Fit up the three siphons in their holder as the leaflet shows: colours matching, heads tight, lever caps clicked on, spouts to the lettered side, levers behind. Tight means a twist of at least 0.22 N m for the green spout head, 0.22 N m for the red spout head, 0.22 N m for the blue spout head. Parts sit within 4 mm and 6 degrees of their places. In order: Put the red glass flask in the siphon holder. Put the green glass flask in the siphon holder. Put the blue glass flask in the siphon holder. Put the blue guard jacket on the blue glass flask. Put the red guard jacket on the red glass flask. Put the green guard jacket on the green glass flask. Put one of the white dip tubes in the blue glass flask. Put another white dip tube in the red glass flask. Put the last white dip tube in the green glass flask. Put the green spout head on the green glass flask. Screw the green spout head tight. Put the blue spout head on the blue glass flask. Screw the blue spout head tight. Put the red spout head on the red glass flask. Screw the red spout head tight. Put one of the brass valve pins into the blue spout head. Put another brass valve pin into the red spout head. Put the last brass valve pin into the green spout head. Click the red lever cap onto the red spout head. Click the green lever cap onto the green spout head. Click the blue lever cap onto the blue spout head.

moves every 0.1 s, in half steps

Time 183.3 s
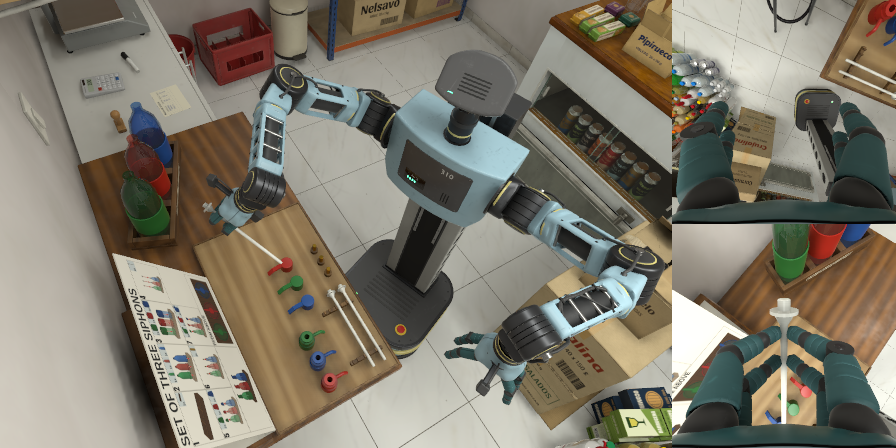C557 R445719396446582519534501594003t519491631i519510631m481509631r481490631e479678462 L588717310500600501422500563112t519566631i519434631m481434631r481566631e652680348

R428444570511462535500
R428444572509462535500
R428446572505462536500
R430448573503462536500
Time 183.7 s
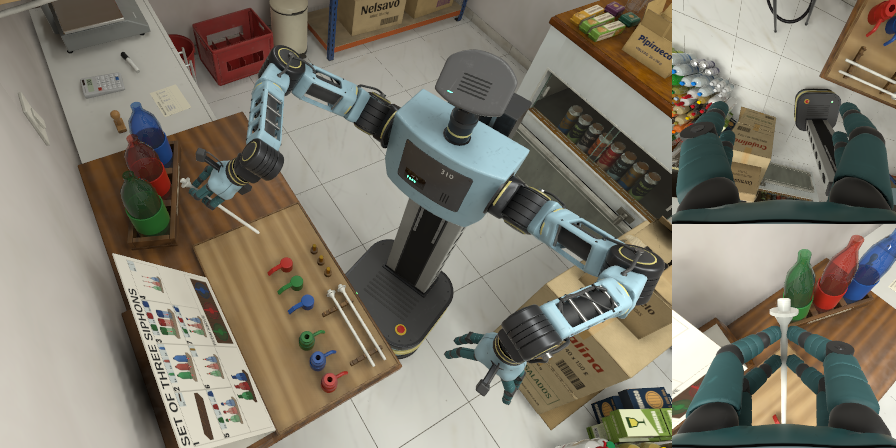C557 R433710407428569509513501599003t519491631i519510631m481509631r481490631e477678478 L588717310500600501422500563112t519566631i519434631m481434631r481566631e652680348

R430448575503464534500
R431448577501464534500
R429448579499464535500
R426448584495462535500
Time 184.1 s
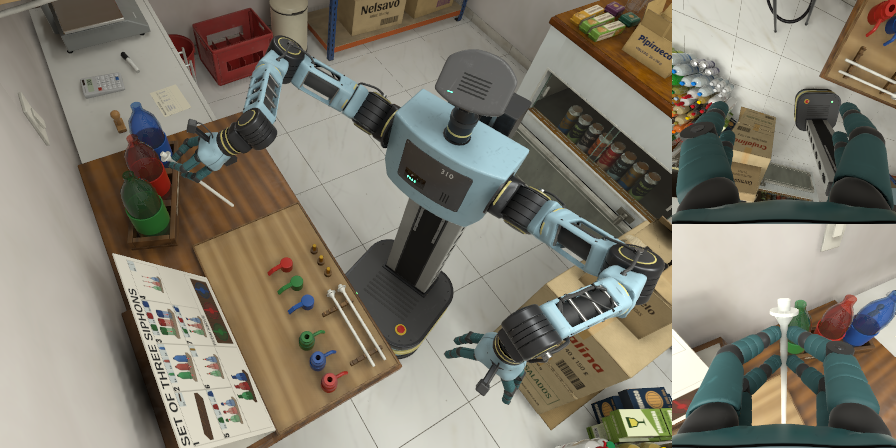C557 R421701418416554493492500600003t519491631i519510631m481509631r481490631e476686497 L588717310500600501422500563112t519566631i519434631m481434631r481566631e652680348

R424448588495462535500
R419446595493462535500
R418446601491464536500
R415446608489466534500
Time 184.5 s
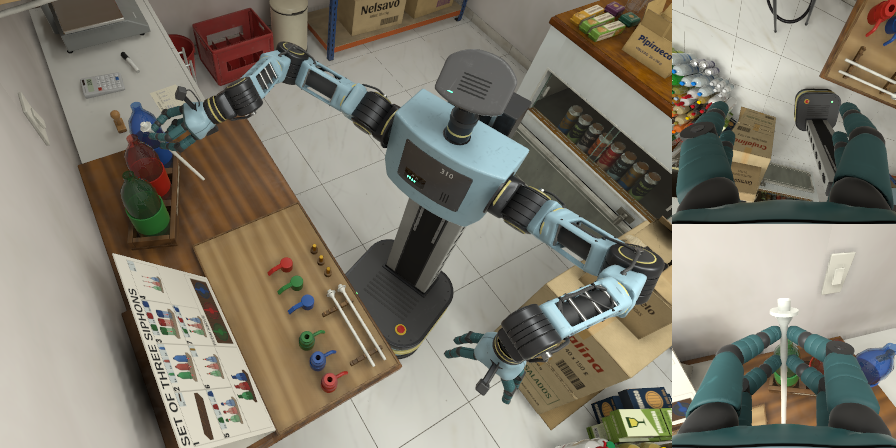C557 R407692432411537472470500596003t519491631i519510631m481509631r481490631e479703514 L587717311500600500422500563112t519566631i519434631m481434631r481566631e652680348

R416446612489466532500
R415448618486468528500
R415448620486472526500
R418452624485474524500
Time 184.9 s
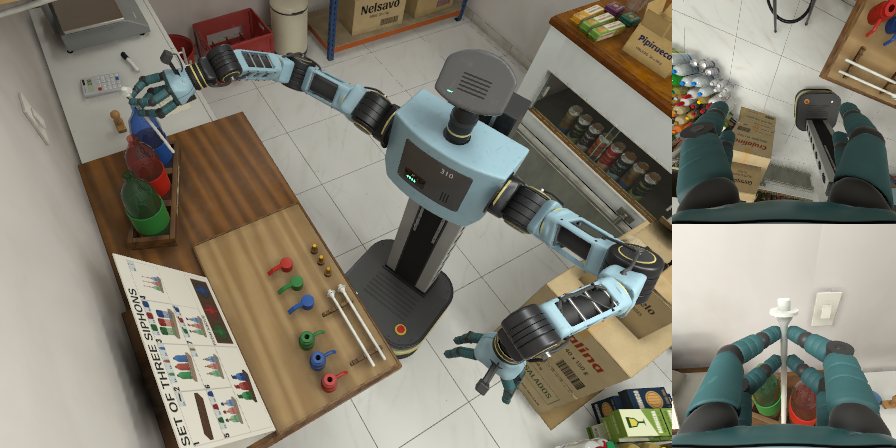C557 R395685447413523456455500589003t519491631i519510631m481509631r481490631e483715522 L587717311500600500422500563112t519566631i519434631m481434631r481566631e652680348

R422454627487478522500
R427460630487480520500
R431464632489482518500
R442472624488484516500
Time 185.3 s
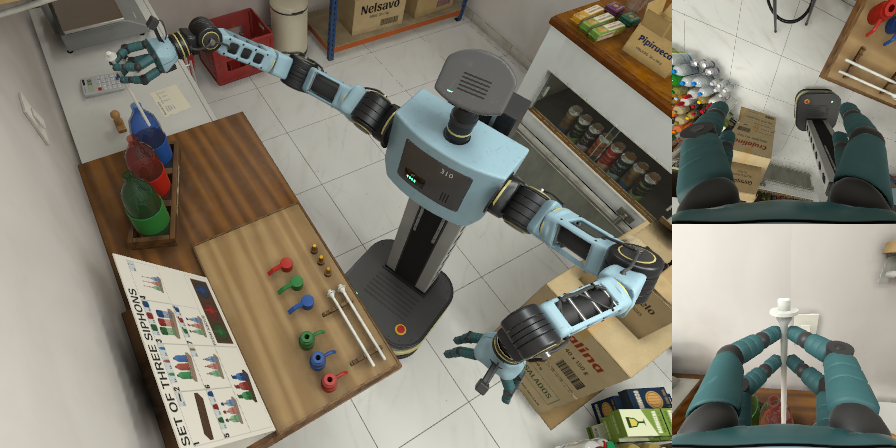C557 R381677469419509442442501581003t519491631i519510631m481509631r481490631e484716523 L587717311500600500422500563112t519566631i519434631m481434631r481566631e652680348

R452480610490488514500
R465486588494490511500
R478488566495494509500
R488492540t500508497i500485493m500486493
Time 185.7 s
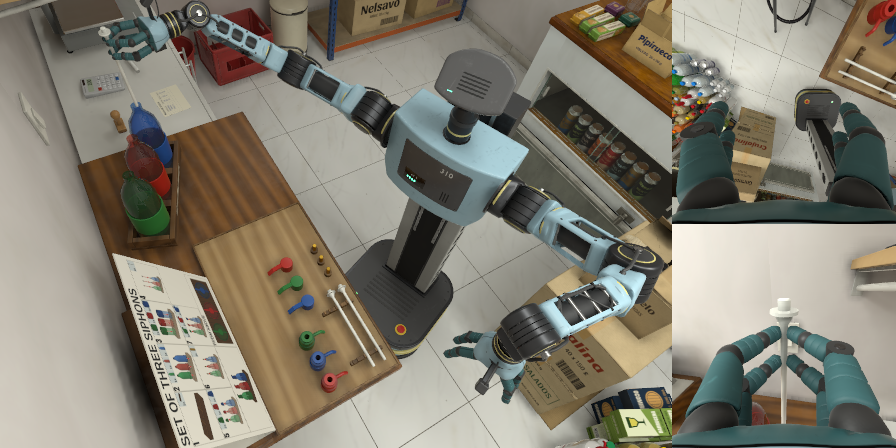C557 R374675484423502436436501577003t519491631i519510631m481509631r481490631e483712521 L587717311500600500422500563112t519566631i519434631m481434631r481566631e652680348

hold
R501496506
hold
hold
hold
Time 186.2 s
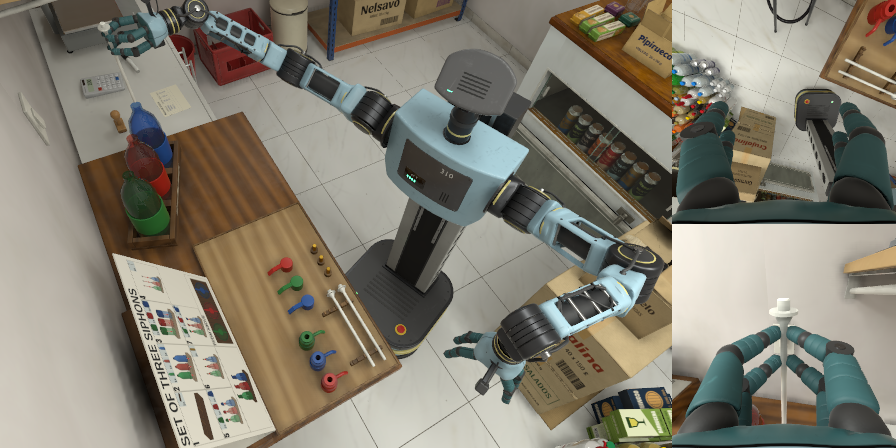C557 R373675488423500436436500577003t519491631i519509631m481509631r481490631e482711521 L587717311500600500422500563112t519566631i519434631m481434631r481566631e652680348

hold
R506498499
R508498497
hold
hold
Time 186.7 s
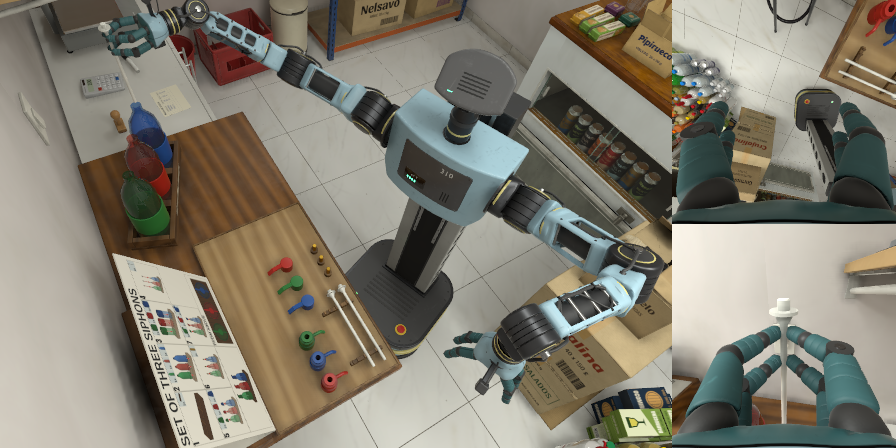C557 R373675487423500436436500577003t519491631i519509631m481509631r481490631e483712521 L587717311500600500422500563112t519566631i519434631m481434631r481566631e652679348

hold
hold
R504504501
R504512501502498500500
R504520501
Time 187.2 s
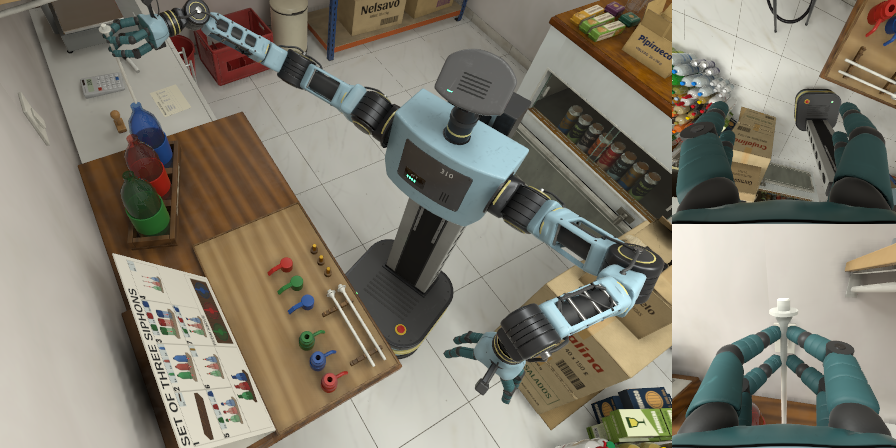C557 R373676487423501436436500577003t519491631i519509631m481509631r481490631e483712521 L587717311500600500422500563112t519566631i519434631m481434631r481566631e652679348

R502524502502500500500
R502524502
R504522499
R504514499
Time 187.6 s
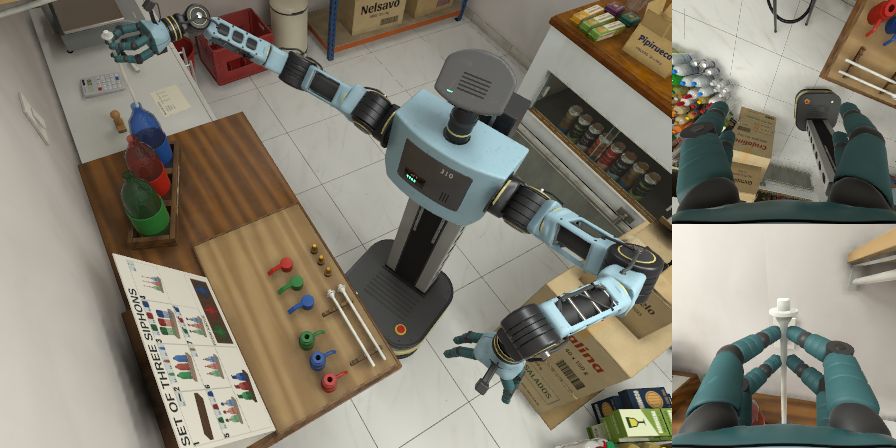C557 R373680487423501436436499577003t519491631i519509631m481509631r481490631e483714522 L587717311500600500422500563112t519566631i519434631m481434631r481566631e652679348

hold
hold
hold
hold
R504520501
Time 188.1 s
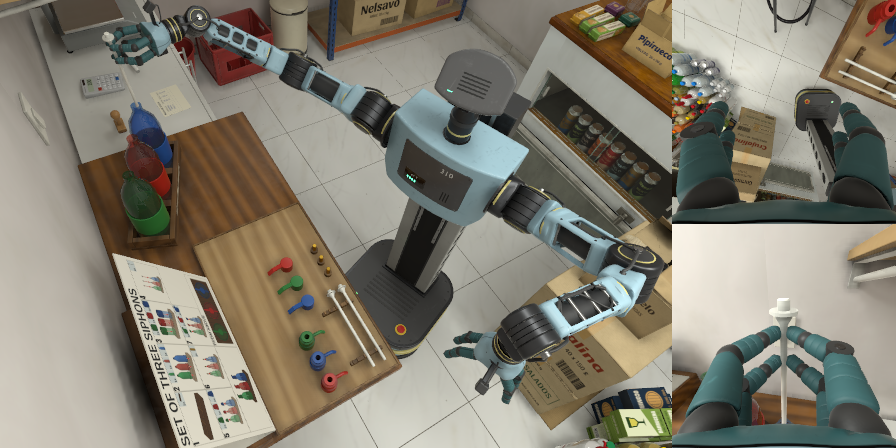C557 R373681487423501436436499577003t519491631i519509631m481509631r481490631e484715522 L587717311500600500422500563112t519566631i519434631m481434631r481566631e652679348

R504544499
R502574500
R502590502498500500500
R502588502
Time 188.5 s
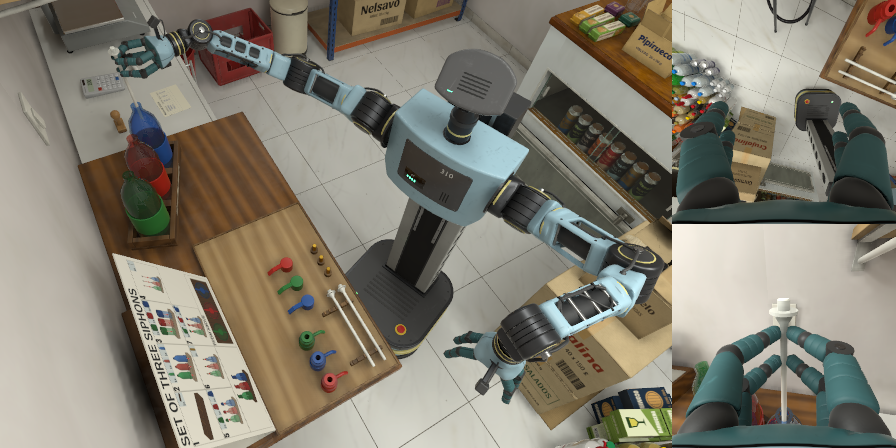C557 R373693487423501436436500577003t519491631i519509631m481509631r481490631e486720524 L587717311500600500422500563112t519566631i519434631m481434631r481566631e652679348

R504576499t500506498i500489495m500489495r500511495
R504548499t500502499i500496498m500496498r500504498
Rt500499500i500501500m500501500r500499500
Rt500497500i500503500m500503500r500497500
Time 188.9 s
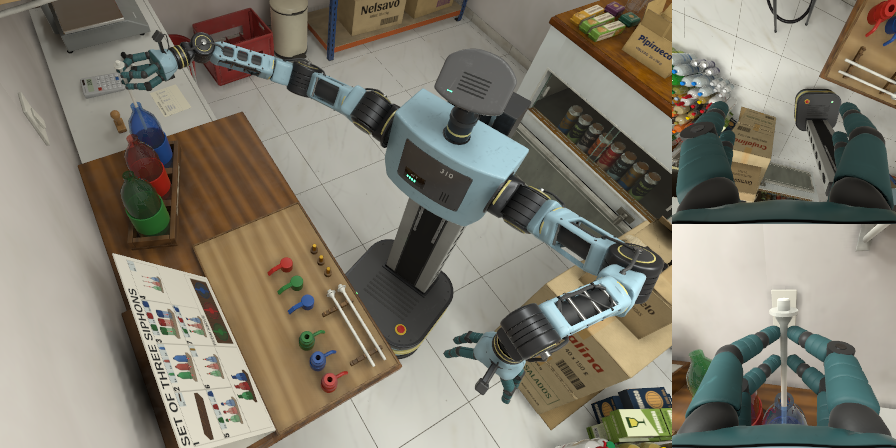C557 R373701487423500436436500577006t519489631i519511631m481511631r481489631e488724525 L587717311500600500422500563112t519566631i519434631m481434631r481566631e652679348

Rt500496500i500504500m500504500r500496500
hold
hold
hold
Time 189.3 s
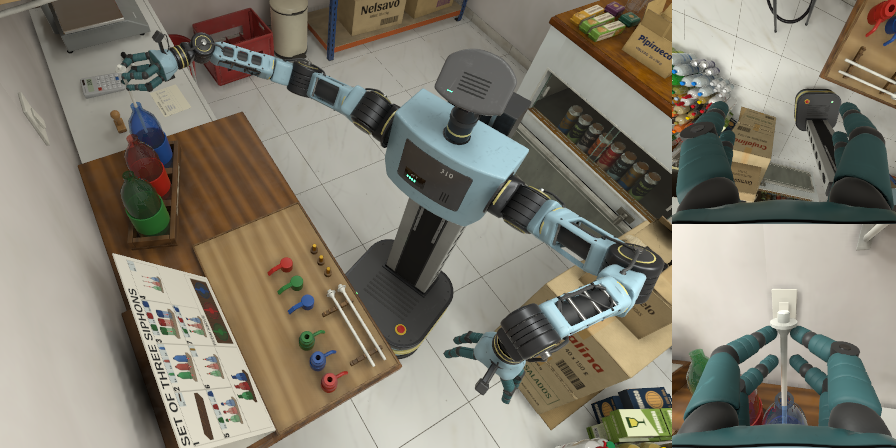C557 R373701487423501436436500577013t519486631i519514631m481514631r481486631e488724525 L587717311500600500422500563112t519566631i519434631m481434631r481566631e652679348

R504500501500500498500
R507512503507500491500
R507526505515500481500
R509536505524500472500
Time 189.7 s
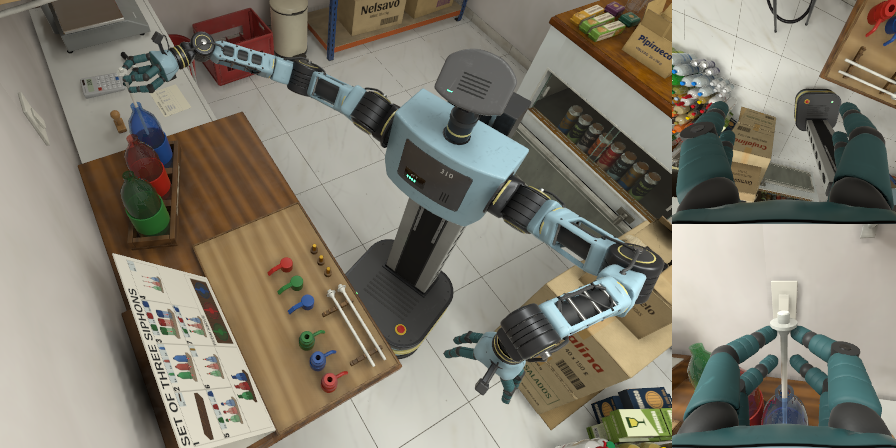C557 R373704488423508436436500577013t519486631i519515631m481514631r481485631e488723526 L587717311500600500422500563112t519566631i519434631m481434631r481566631e652679348

R509540507527500468500
R509540505529500465500
R509540505529500465500
R509540505529500465500
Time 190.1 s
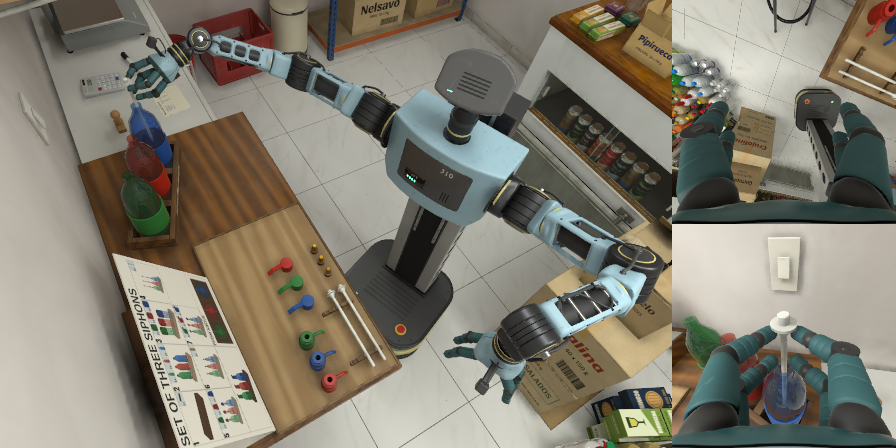C557 R374711488428532439436500577013t519485631i519515631m481514631r481485631e487719526 L587717311500600500422500563112t519566631i519434631m481434631r481566631e652679348

R509542505529500467500
R509542505529500467500
R507540503529500467500
R507538503527500466500
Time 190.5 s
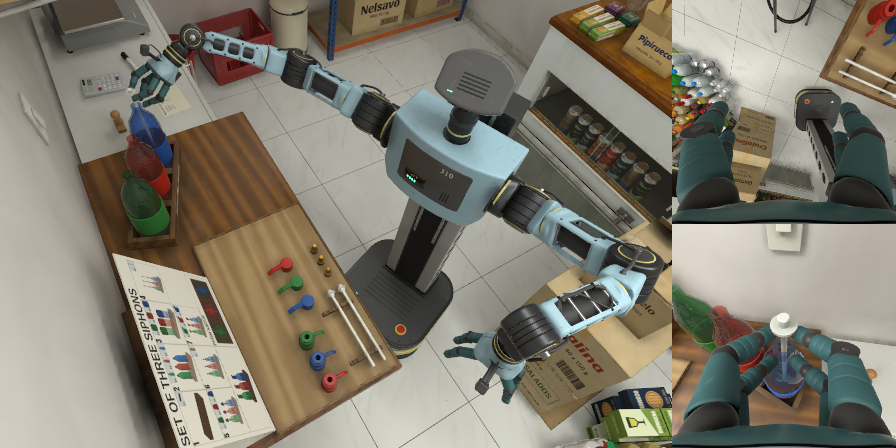C557 R375719489436554446436500576013t519485631i519515631m481514631r481485631e484714523 L587717311500600500422500563112t519566631i519434631m481434631r481566631e652679348

R507536503525500468500
R506526501519502477500
Rt500495500i500505500m500506500r500495500
R504504501t500490500i500510500m500511500r500490500
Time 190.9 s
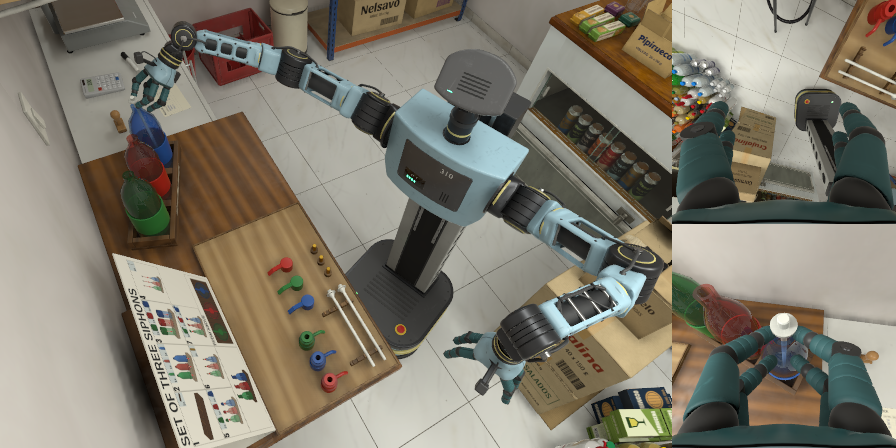C557 R376724489443567452436500577018t519483631i519517631m481517631r481483631e481709519 L587717311500600500422500563112t519566631i519434631m481434631r481566631e652680348

R504500501
R504500501t500494500
R502502500i500503500r500497500
R502502500
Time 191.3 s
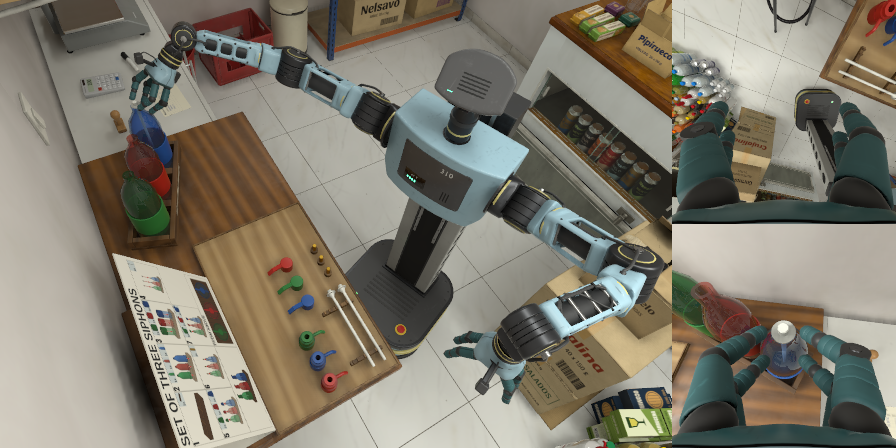C557 R376724490443567453436500577033t519475631i519524631m481525631r481476631e481709518 L587717311500600500422500563112t519566631i519434631m481434631r481566631e652680348

hold
R504500499
hold
hold
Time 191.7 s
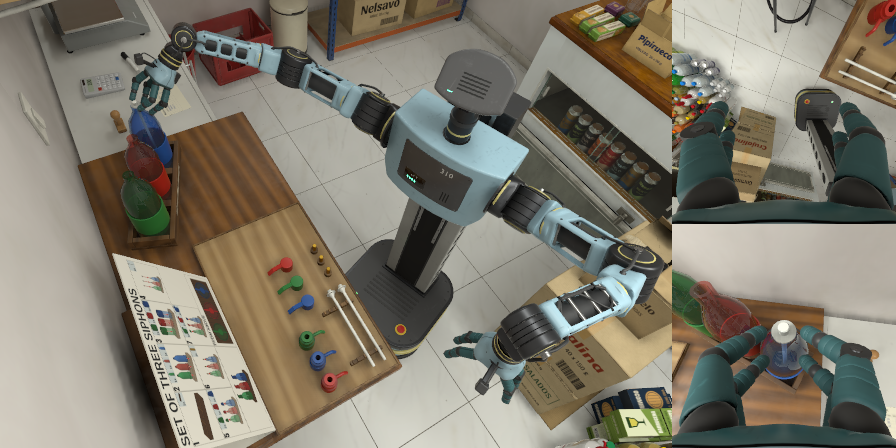C557 R376725489443567453436500577034t519475631i519525631m481525631r481475631e481709519 L587717311500600500422500563112t519566631i519434631m481434631r481566631e652680348

hold
R513478508
R528462510
R557456489502504498500
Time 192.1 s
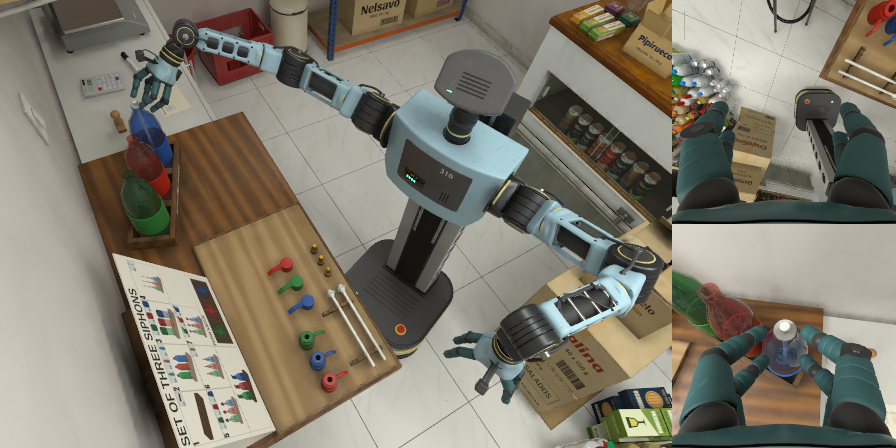C557 R378721490443567453436500577034t519475631i519525631m481525631r481475631e481710519 L587717311500600500422500563112t519566631i519434631m481434631r481566631e652679348

R581464461503510495500t500506500i500495500m500495500r500505500
R601482432505516495500e539554541
R610500415505520493500t500506500i500495500m500495500r500505500
R615514404505522491500t500502500r500502500
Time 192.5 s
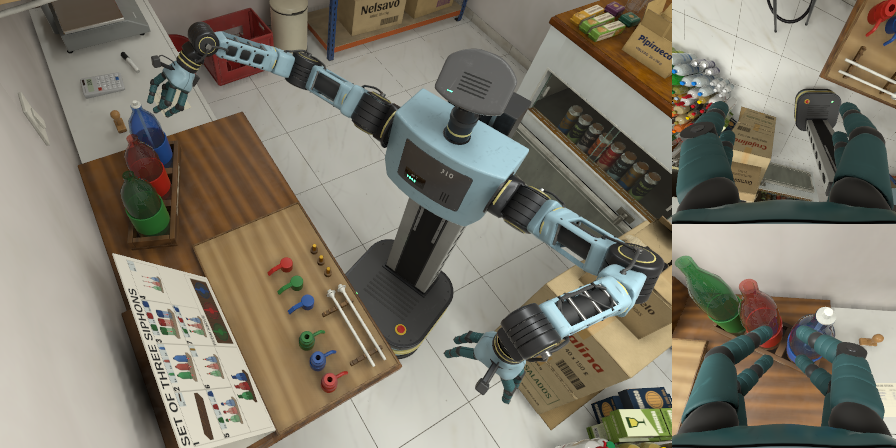C557 R393719480441570460444499583023t519481631i519520631m481520631r481480631e487717526 L587717311500600500422500563112t519566631i519434631m481434631r481566631e652680348

R615524402506524489500t500504498i500494498m500494498r500506498
R614530400506526487500t500502500i500497500m500497500r500503500
R615534402506530485500t500504499i500495499m500495499r500505499e498496498
R614536400506534483500t500506498i500491497m500491497r500509497e484486486
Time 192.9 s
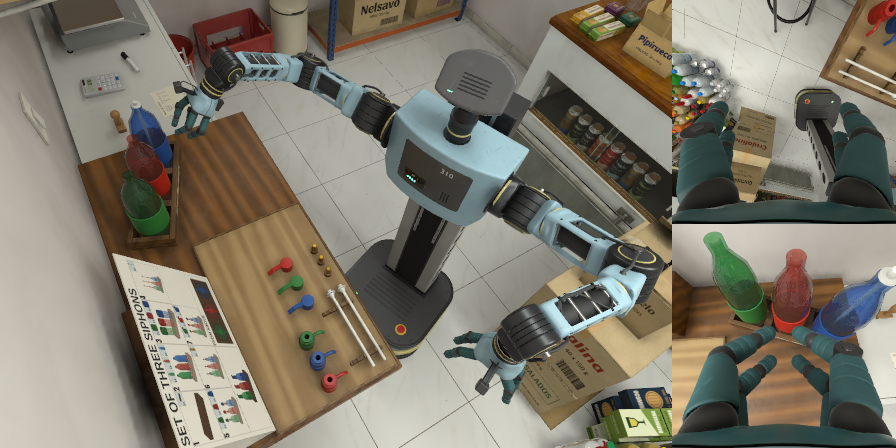C557 R411724464440575472458499591014t519485630i519515630m481516630r481485630e490719529 L587717311500600500422500563112t519566631i519434631m481434631r481566631e652680348

R612536400505536481500t500499501i500501501m500501501r500499501e470474472
R611538402505540479500t500497501i500503501r500497501
R607538405505542477500
R604540410504544475500
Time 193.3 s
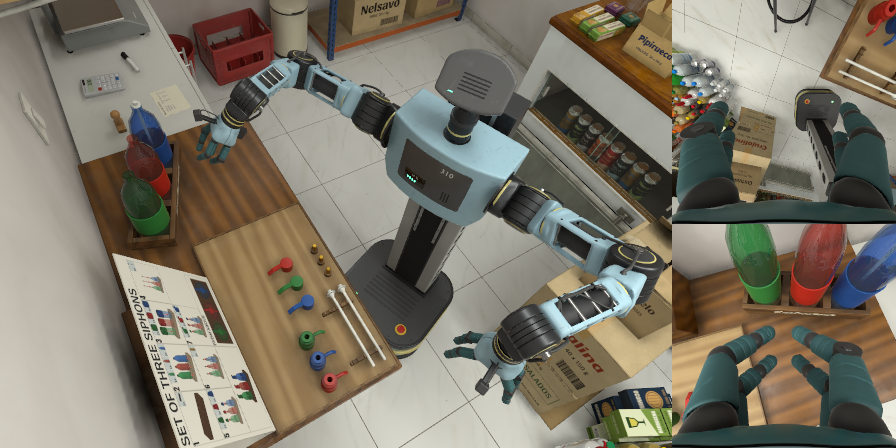C557 R428730449444582487479501598017t519483631i519516631m481517631r481484631e485714524 L587717310500600500422500563112t519566631i519434631m481434631r481566631e652679348

R600538412504546475500m500501500
R596538415502546475500
R595536417500546476500
R593536419498546476500
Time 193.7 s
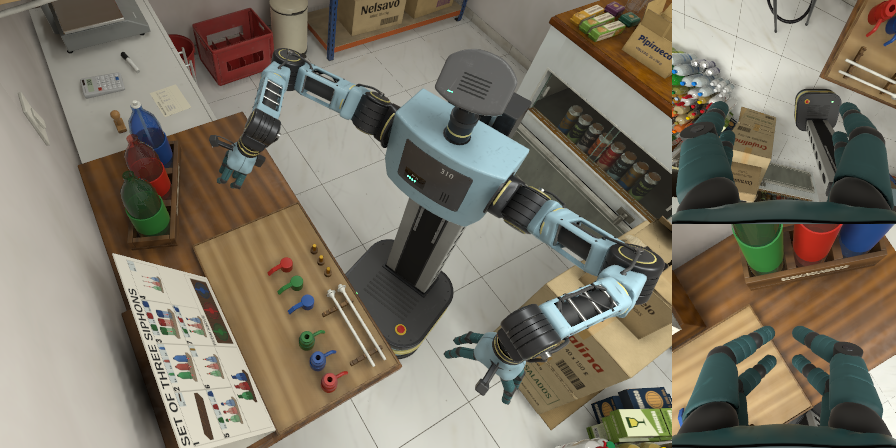C557 R444736435454589502505501600017t519483631i519516631m481517631r481483631e476704511 L587717310500600500422500563112t519566631i519434631m481434631r481566631e652679348

R591536421498548476500
R589536422496548476500e475454399
R589536422494546477500
R589536422492546477500
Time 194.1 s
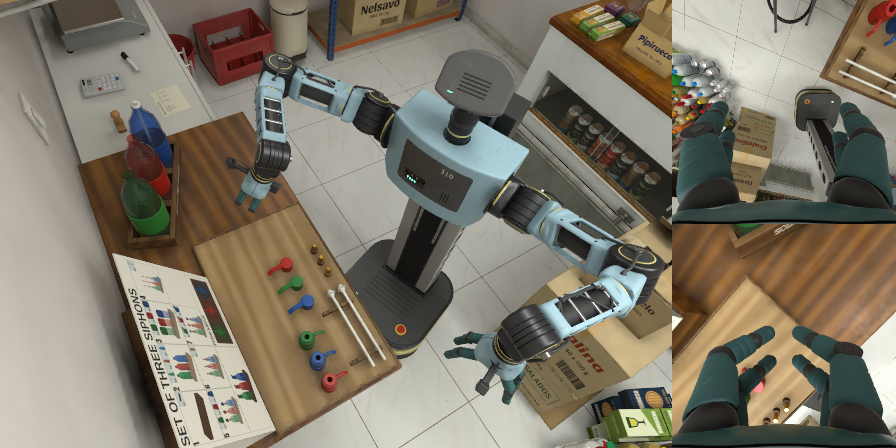C557 R458742422466594510531500595017t519483631i519516631m481517631r481483631e472697495 L587717310500600500422500563112t519566631i519434631m481434631r481566631e652680348

R593538421490546477500
R597540419490546477500
R600542414489546477500
R602544412487546480500
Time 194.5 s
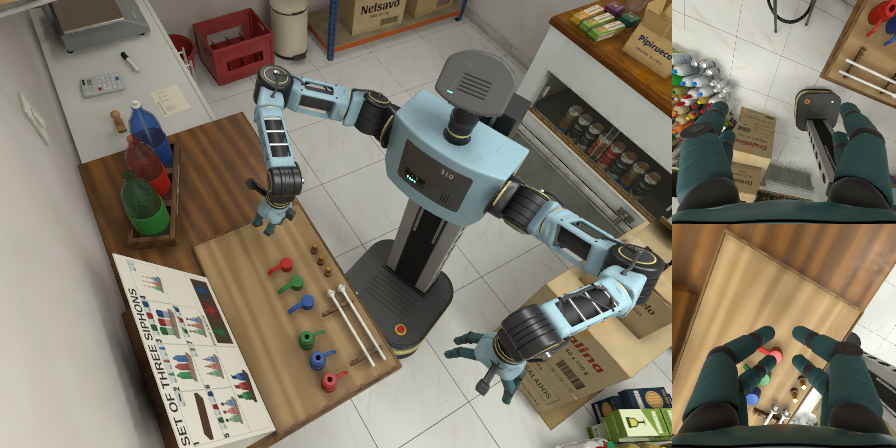C557 R473749408481597513554500584017t519483631i519516631m481517631r481483631e470695479 L587717310500600500422500563112t519566631i519434631m481434631r481566631e652680348

R606544409485544480500e509500401
R608546409485542482500
R609546407485538484500
R609546407486534486500
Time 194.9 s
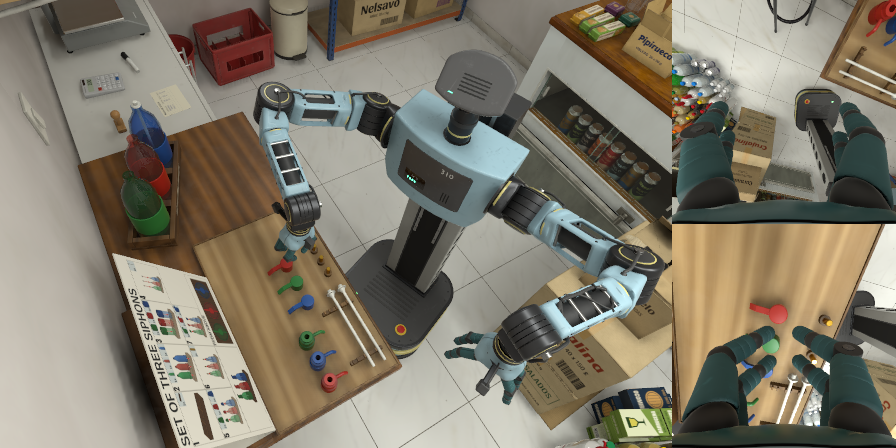C557 R491756393491599509572500569017t519483631i519516631m481517631r481483631e472695463 L588717310500600500422500563112t519566631i519434631m481434631r481566631e652680348

R609544407486530488500
R609544407486528490500
R608542409489524492500
R601540416489520494500
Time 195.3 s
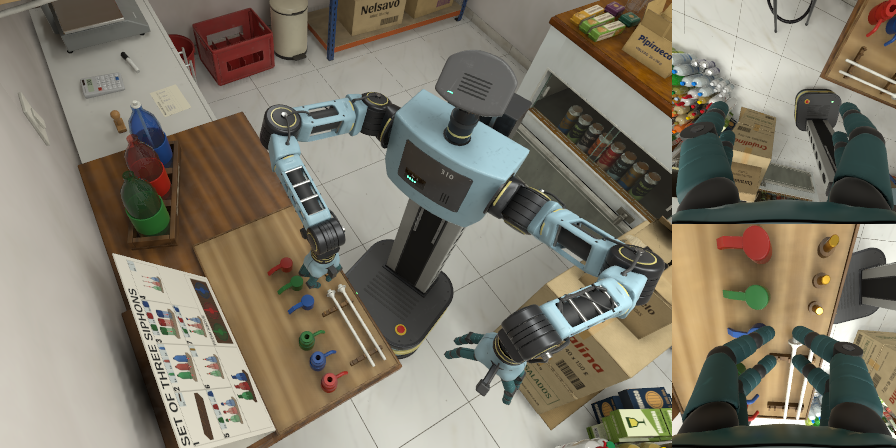C557 R508763378497600504582500558017t519483631i519516631m481517631r481483631e477698447 L588717310500600500422500563112t519566631i519434631m481434631r481566631e652680348

R590534426491518493500
R570526443491514495500
R552518458493510495500
R531510475e520502475
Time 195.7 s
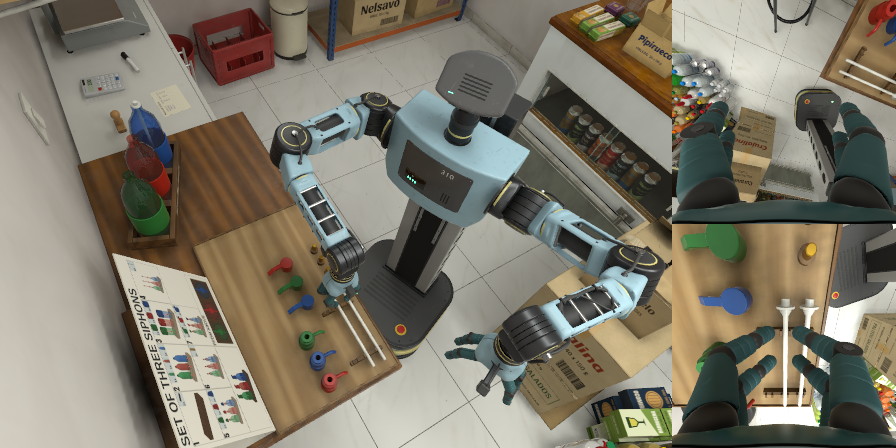C557 R518767369499600502586500552017t519483631i519516631m481517631r481483631e484701436 L588717310500600500422500563112t519566631i519434631m481434631r481566631e652680348

hold
R506502497
R502500502498500500500
hold
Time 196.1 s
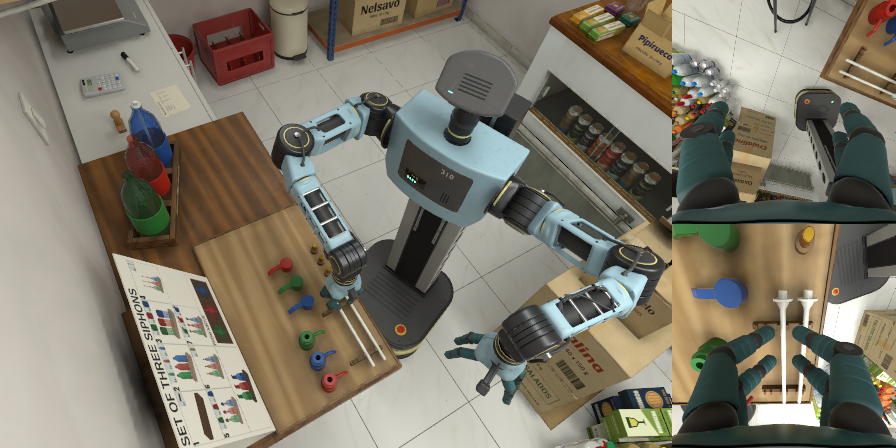C557 R520768367500600500586500551017t519483631i519516631m481517631r481483631e486701434 L588717310500600500422500563112t519566631i519434631m481434631r481566631e652680348

hold
R498516502
R499534504
R499554504
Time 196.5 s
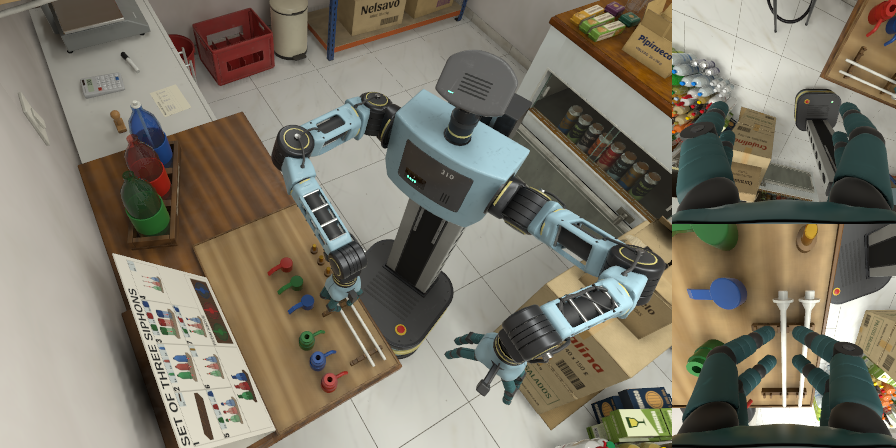C557 R520771367500600500586500551017t519483631i519516631m481517631r481483631e486701434 L588717310500600500422500563112t519566631i519434631m481434631r481566631e652680348

R499564504
R499560504
R499548504t500505500i500496500m500495500r500504500
R500530502
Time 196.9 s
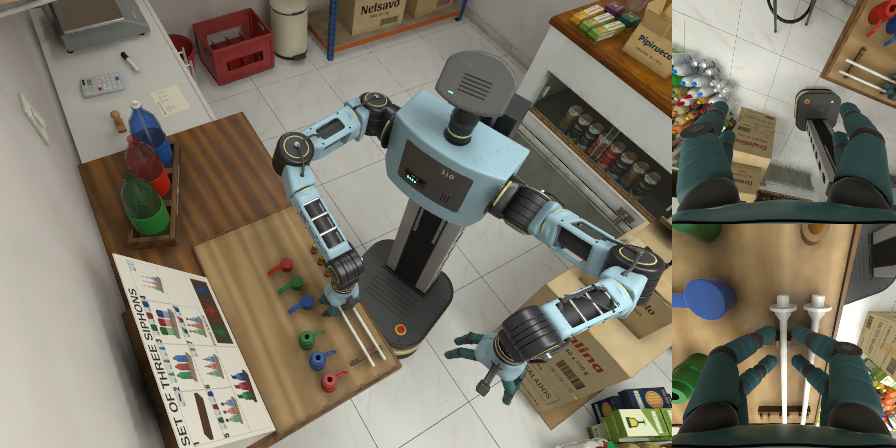C557 R520781367500600500586500551013t519486631i519515631m481515631r481485631e486706433 L588717310500600500422500563112t519566631i519434631m481434631r481566631e652680348

Rt500505500i500496500m500495500r500504500
R501506504t500505500i500496500m500495500r500504500
Rt500505500i500496500m500495500r500504500
Rt499500500i500496500m500495500r500504500
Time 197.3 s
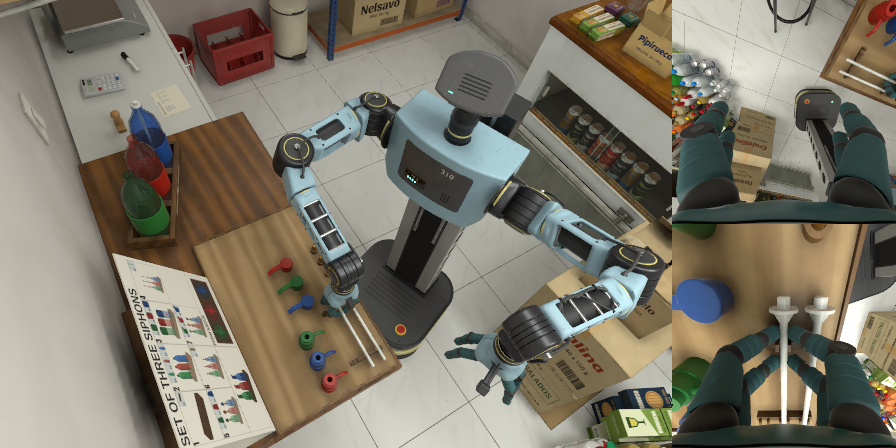C557 R520782367500600500586500551005t519490631i519511631m481511631r481488631e486707433 L588717310500600500422500563112t519566631i519434631m481434631r481566631e652680348

Rt500501499i500499500m500498499r500501500
Rt500505498i500494498m500493497r500506498
Rt500510496i500490495m500489494r500511495
Rt500511495i500487493m500486493r500515493
Ri500487494
Rt500510496r500513494
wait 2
L501498504
R499498504
R497498507
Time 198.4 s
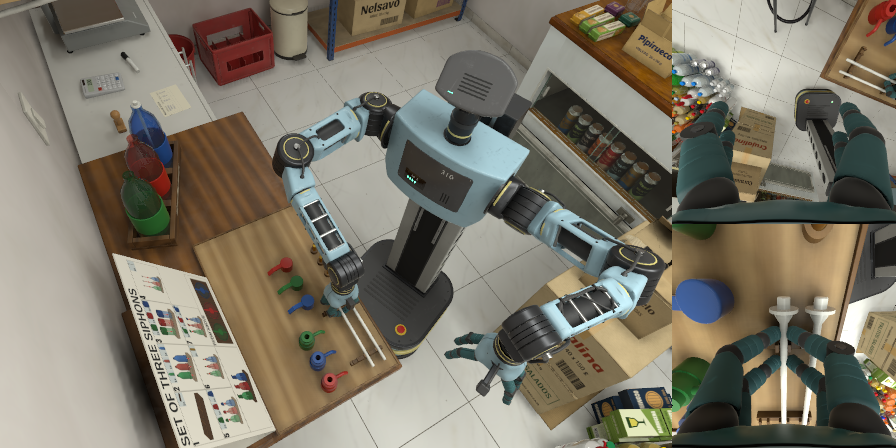C557 R520782367500600500586500551003t519491631i519509630m481509631r481490631e486707433 L588717310500600500422500563112t519566631i519434631m481434631r481566631e652680348

hold
hold
hold
hold
R500478502
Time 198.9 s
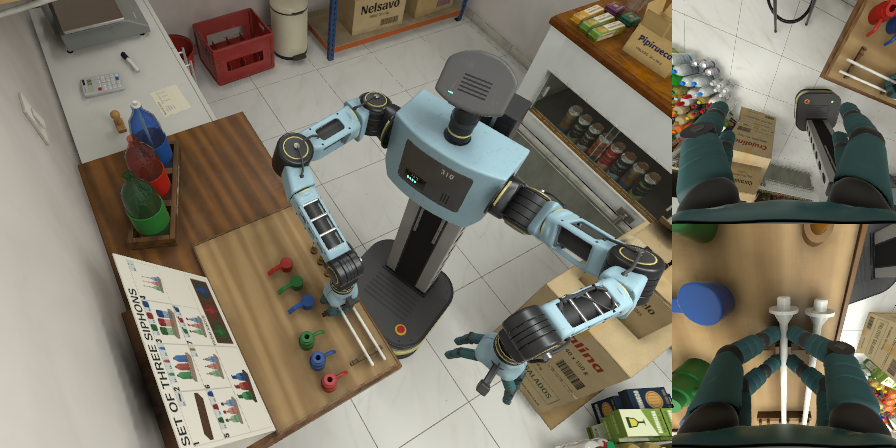C557 R520782368500600500586500551003t519491631i519510630m481509631r481490631e486707433 L588717310500600500422500563112t519566631i519434631m481434631r481566631e652680348

R494458501
R463446495502496502500
R428448493507490505500
R398442493511486508500
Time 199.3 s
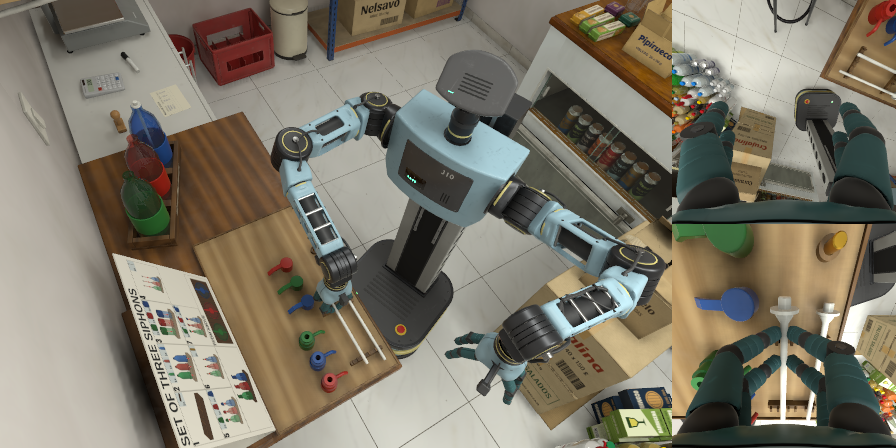C557 R513774366499600502585500553003t519491631i519510631m481509631r481490631e485704435 L588717310500600500422500563112t519566631i519434631m481434631r481566631e652680348

R383436501514482510500
R378426512516480512500
R378420522516476514500
R381414530519474515500
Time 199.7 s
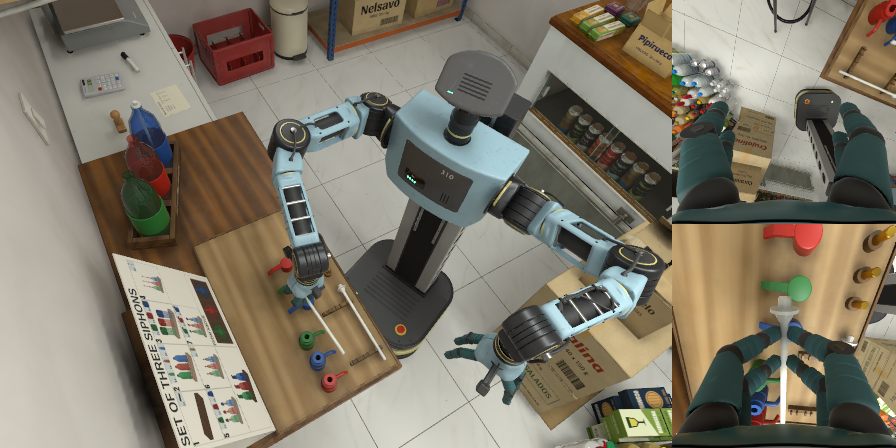C557 R493762368492599510578500563003t519491631i519510631m481509631r481490631e483700437 L588717310500600500422500563112t519566631i519434631m481434631r481566631e652680348

R384412536521472517500
R387410541521468521500
R389412545522464525500
R392412551523462529500
